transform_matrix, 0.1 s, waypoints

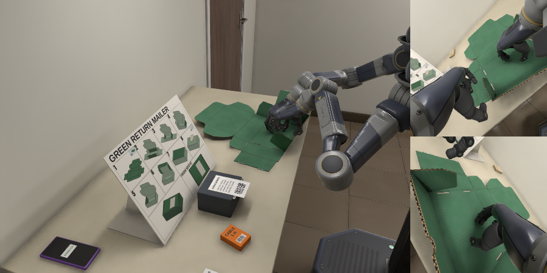R 510 -16 17, 0 1 -100, 83 55 1, 38, tips 15 21 124, 24 73 126, 7 74 125, -10 41 66, -21 39 60. L 440 135 98, -1 0 -100, -100 8 1, 35, tips 15 -12 113, 15 -81 114, 6 -44 70, -10 -40 62, -21 -39 56. Base. Camera 202 1236 742, 40 -76 -51, -89 -46 -2
right matrix: -0.553 0.833 0.001 0.510 0.833 0.553 0.008 -0.016 0.006 0.005 -1.000 0.017; gripper: 0.038; thumb: 0.015 0.021 0.124; index: 0.024 0.073 0.126; middle: 0.007 0.074 0.125; ring: -0.010 0.041 0.066; little: -0.021 0.039 0.060
left matrix: -0.085 -0.996 -0.015 0.440 -0.996 0.085 0.000 0.135 0.001 0.015 -1.000 0.098; gripper: 0.035; thumb: 0.015 -0.012 0.113; index: 0.015 -0.081 0.114; middle: 0.006 -0.044 0.070; ring: -0.010 -0.040 0.062; little: -0.021 -0.039 0.056
base: 0.000 0.000 0.000

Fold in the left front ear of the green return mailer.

right matrix: -0.552 0.834 0.001 0.506 0.834 0.552 0.007 -0.018 0.005 0.004 -1.000 0.003; gripper: 0.057; thumb: 0.015 0.003 0.125; index: 0.024 0.078 0.126; middle: 0.006 0.078 0.125; ring: -0.010 0.041 0.065
left matrix: -0.102 -0.995 -0.009 0.441 -0.995 0.102 -0.004 0.137 0.005 0.009 -1.000 0.098; gripper: 0.040; thumb: 0.014 -0.009 0.115; index: 0.015 -0.084 0.115; middle: 0.006 -0.044 0.073; ring: -0.010 -0.039 0.063; little: -0.022 -0.039 0.059
base: 0.000 0.000 -0.001
